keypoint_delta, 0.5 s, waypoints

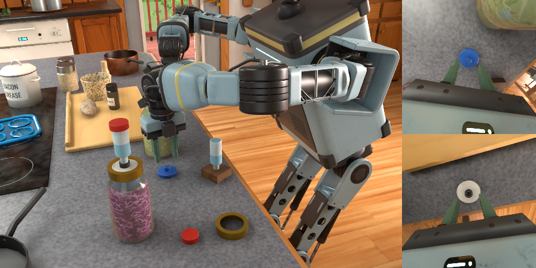R -117 531 1279, -1 100 1, -29 -1 96, 46. L -115 530 911, 0 100 1, 87 0 49, 42. Base. Camera 592, -2 46 89, 100 3 0

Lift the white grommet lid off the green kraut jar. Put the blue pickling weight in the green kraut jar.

R500537499501500500500500500 L500536500500500500500500500 B500500500
